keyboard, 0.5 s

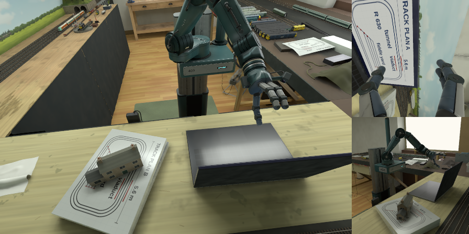R 217 312 321, 6 42 -91, 3 -91 -42, 99, tips 0 -57 122, 10 56 123, -10 57 123. Camera 609, -5 69 72, 100 7 0

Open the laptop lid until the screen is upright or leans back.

> r1 w6
